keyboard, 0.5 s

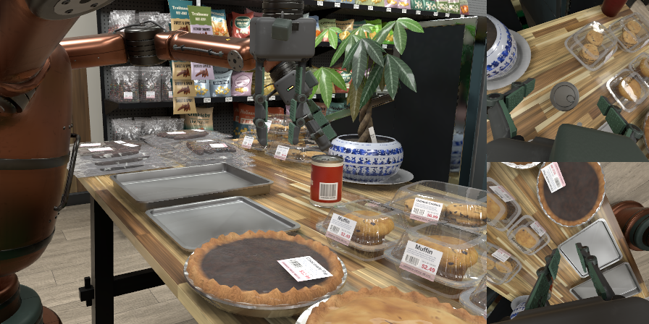R 60 108 750, -1 100 10, -98 1 -17, 40. L 199 173 1014, 55 82 -15, -26 0 -96, 138. Camera 319, 0 21 98, 100 -1 0

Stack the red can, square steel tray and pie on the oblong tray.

R> d6 f5 w2 k4 q8 l1
